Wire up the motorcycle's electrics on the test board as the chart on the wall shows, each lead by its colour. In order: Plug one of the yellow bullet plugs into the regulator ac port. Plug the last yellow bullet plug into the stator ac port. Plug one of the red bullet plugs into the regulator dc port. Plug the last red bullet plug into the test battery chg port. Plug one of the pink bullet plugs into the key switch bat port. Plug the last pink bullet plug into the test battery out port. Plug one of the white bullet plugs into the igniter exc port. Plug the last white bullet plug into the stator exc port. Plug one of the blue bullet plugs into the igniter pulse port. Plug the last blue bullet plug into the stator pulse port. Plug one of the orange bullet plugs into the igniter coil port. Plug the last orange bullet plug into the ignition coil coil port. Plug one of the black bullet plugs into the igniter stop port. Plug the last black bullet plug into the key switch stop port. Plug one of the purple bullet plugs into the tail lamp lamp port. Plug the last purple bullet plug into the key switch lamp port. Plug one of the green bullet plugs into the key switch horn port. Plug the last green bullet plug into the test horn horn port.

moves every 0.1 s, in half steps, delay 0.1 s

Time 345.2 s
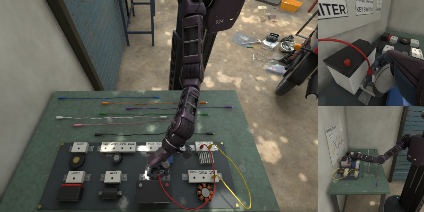C555 R497648276507579439401498486002t515528591i516547592m506538553r492536547l481535543e535614372

R504522501
R504526501
hold
hold
R502516501
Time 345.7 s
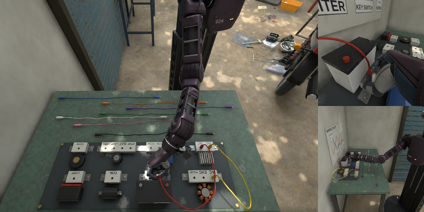C555 R497650277506579439401497486002t516528590i516547592m506538553r492536547l481535543e534614372

R502510501
R501498503
R501494503
hold
R501494503
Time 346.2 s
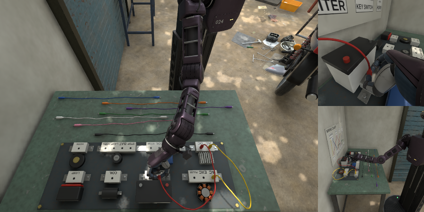C555 R497650277507580440401498486002t516528591i516547592m506538553r492536547l481535543e535615373

Rt500520488i504482486
Rt499515491i503485490m500500499r500501499l500500499
Rt499510495i502490494r500500499
R501496503t500503498i501496498l501500500
R499498502t501499500i500501500m500500501r500500501l500500501
Rt501497500i500503500m500500501r500500501
R500498504t501495500i500505500
R500488511t500494500i499508500m500499504r500500502l501498502
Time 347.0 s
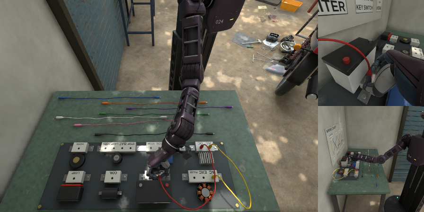C555 R497649277507580440401498486006t515525591i515548592m506538553r492537547l481535543e535614373

R499474519t499497499i499506499m500500505r500498505l501499502
R500446530t499501500m500500505r500498506l501499504
R499420538m499500505r500499504e515516518
R499396538m499499504l500500501e507508509
R498384533m500499504r500500502l500500501e503496497
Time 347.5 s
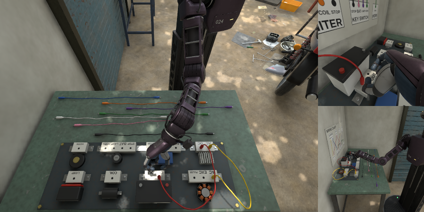C555 R496638282507579440401498486011t515523591i514555591m505537559r492535553l482534547e537617376

R498382529m500500502l500500501
R498390527m500500501
R499416525l500500501
R500448523r500499501l501499502
R500474517
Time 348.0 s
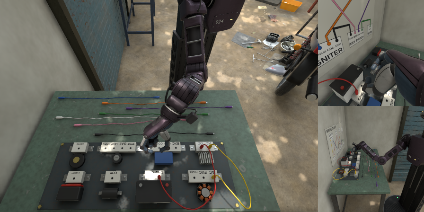C555 R495614289507579440401498486010t515523591i514555591m505537562r492535555l482534548e539615373

Rl500500501
Rl500500501
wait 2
R499498502
R492500504499498502500
R480504508496494505500e467518513
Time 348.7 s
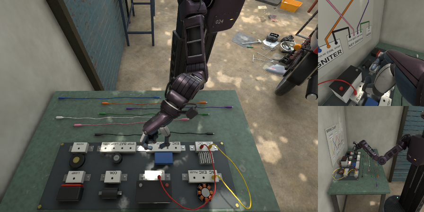C555 R495612290507580440401498486010t515523591i514555591m505536562r492534556l482533550e539614373

R465506513493488508500e443530526
R453506519491482512500e424538538
R449502524490474515500e407538549
R455498530490466522500e389536563
R470490534491456524500e376528575
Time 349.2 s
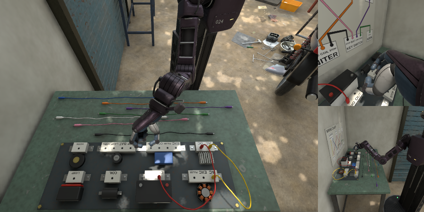C555 R486613293508577437404489475010t515523591i514555591m505536562r492534556l482533550e526621380

R492488538495446526500e366514585
R518490543498436527500e359496591
R546496549505428526500e362476589
R574508560513424522500e370456584
R595522572520422516500e378438576
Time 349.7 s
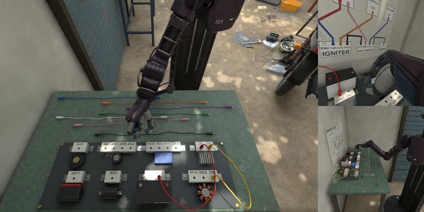C555 R486611302519578440429469437010t515523591i514555591m505536562r492534556l482533550e494623400

R604534581526424510500e395426563
R605542590532428506500e410420547
R595544593535436503500e428422533
R584542591535446498500e443430521
R564532579529458496500e459440512
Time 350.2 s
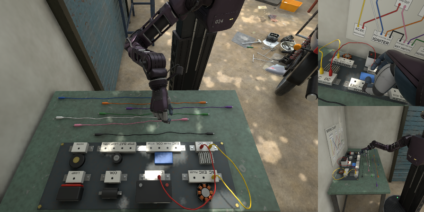C555 R510620323538590477482483403010t515523591i514555591m505536562r492534556l482533550e470607414

R547524562523470496500e472456507
R528514538516482497500e484472503
R515506518
hold
hold
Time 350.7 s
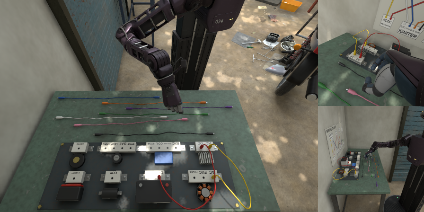C555 R520625337542591502504500400010t515523591i514555591m505536562r492534556l482533550e464597415

hold
R506516502
R513540505
R522576508
R530602511500498500500
R531618514
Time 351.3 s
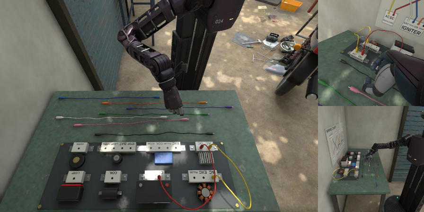C555 R522633338542591502504500400010t515523591i514555591m505536562r492534556l482533550e466601417

R527614512
R518588509
R509558503
R504534501
R502522501
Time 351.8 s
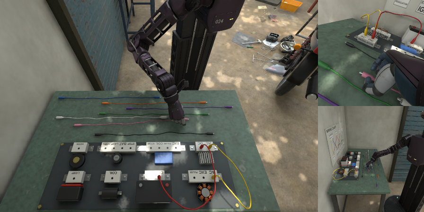C555 R527655340542591503505500400010t515523591i514555591m505536562r492534556l482533550e474613421

R502512501
hold
R502504501t499500500
hold
Ri500499501
Rt499505501i500496501
hold
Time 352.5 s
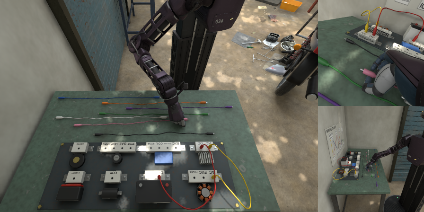C555 R527659340542591502505500400010t515523590i515555591m505536562r492534556l482533550e475614421

Ri500495500
Rt499503500i500495500
Ri500495500
Rt499497500i501495500
Rt500502498i501496498
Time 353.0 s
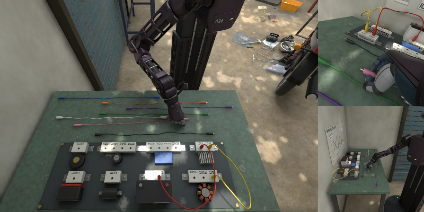C555 R527659340542591502505500400003t515527591i515549592m505536562r492534556l482533550e475614421

Rt501512493i503488492m500500498r500500498l500500498
Rt502521488i504482486m500500497
Rt503522487i505481486r500500497l501500498
R502494501t502522487m500500497l501500498
R501480498r500500498
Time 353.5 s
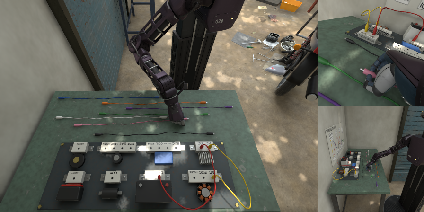C555 R527659340542591502505500400001t516528589i516546590m505536560r492534554l482533549e475614421

R497456497496496505500t502520488i504482487m500500497r500500498l500500498
R491432495489488513500t502516491i503485491r500500498l500500498
R479412488478480526500t501511495i502489495m500500497r500500498
R463402480466470539500t501510495i502490495r500500498l500500498
R443412470459464547500m500500498r500500498
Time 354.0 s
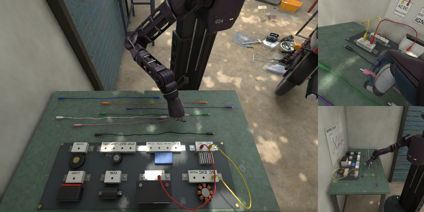C555 R526650339537593500510496401000t515529590i516546591m505537556r492533551l482533546e470608419

R426434464455460552500t502513493i503487491m500501498r500501498l500501498
R415460460454458553500t502515492i503485490
R408480459454458555500t502517490i504483488
R406492461454458555500t502519488i504482486r499501499l500501499
R406498461454458555500t503521487i504481485
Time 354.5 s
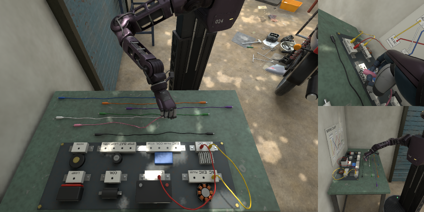C555 R508633330502596471547474416001t515529590i516546591m505537553r492534548l482534543e459588418

R406500461454458555500t504522486i505480484
R404500460454460555500t503518489i504483488r500501499
R402500459452460555500t502514493i503487492m500501499l500501499
R399502456454460553500t501510495i502490494r500501499e506478462
R414506462462466544500e510500461
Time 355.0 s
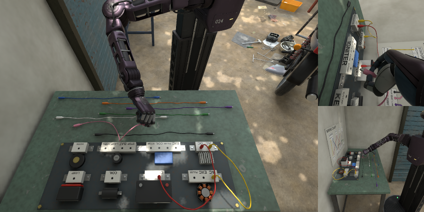C555 R480632318478568430586480454000t515529590i516546591m505538553r492535547l482535542e456572414

R441508469476478530500r500501500e511506464
R465508479486488516500e511506470
R474506479489492511500
R473506481489494511500
R475508480491494512500
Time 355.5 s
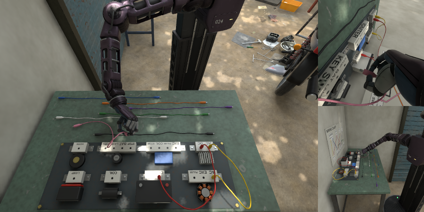C555 R466633310479546413596494474001t514528590i516546592m505538552r492536546l481536542e459574406

R477514481491492512500
R482518474
R487524472
R496518477
hold
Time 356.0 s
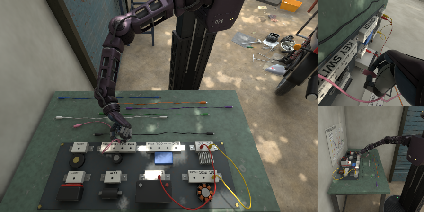C555 R460637304481539410598500479001t514528590i516546592m505538552r492536547l481536542e463585402

hold
R501498503
R501498503499500502500
hold
hold
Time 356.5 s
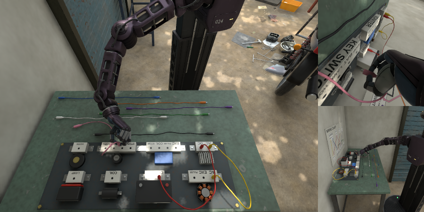C555 R460638302481539410598500479001t514528590i516546592m505538552r492536547l481536542e464587400

hold
R504506501498500499500
R506516500496500500500
R508524501494500500500
R508522501494500500500
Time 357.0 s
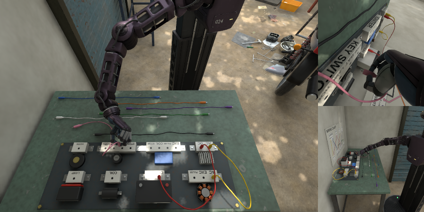C555 R460640302481538410598500479001t514528590i516546592m505538552r492536547l481536542e465588400

R507520503
R506516502
R502514501t503511495m500499501l500499501
R502512501
R501510503
